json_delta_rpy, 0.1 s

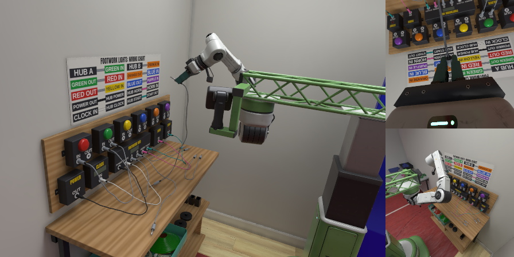R 715 -41 560, 74 1 -67, -1 100 0, 13. Base. Camera 210 1095 753, 32 -89 -33, -92 -37 9

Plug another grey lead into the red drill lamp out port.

{"arm": {"position": {"x": 0.4, "y": 0.4, "z": 15.5}, "rotation": {"roll": -0.1, "pitch": -1.3, "yaw": 1.6}, "grip": 0.00}}
